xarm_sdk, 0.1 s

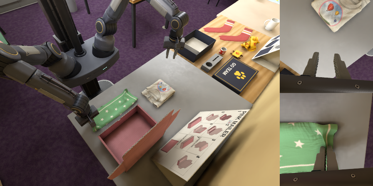R 446 -232 14, 0 0 -100, 0 -100 0, 2. L 508 343 212, 0 0 -100, -77 -64 0, 31. Base. Camera 867 -265 832, -39 39 -83, 68 73 2
right.set_servo_cartesian([445.8, -232.5, 14.5, 179.8, -0.2, 0.2])
right.set_gripper_position(17)
left.set_servo_cartesian([507.5, 343.3, 211.9, -179.9, 0.3, -50.2])
left.set_gripper_position(243)
base.move(0.0, 0.0, 0.0)

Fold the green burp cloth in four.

right.set_servo_cartesian([445.2, -231.9, 13.3, 180.0, -0.1, 0.2])
right.set_gripper_position(0)
left.set_servo_cartesian([507.8, 343.3, 211.8, -179.9, 0.3, -50.2])
base.move(-0.1, -0.2, 0.0)
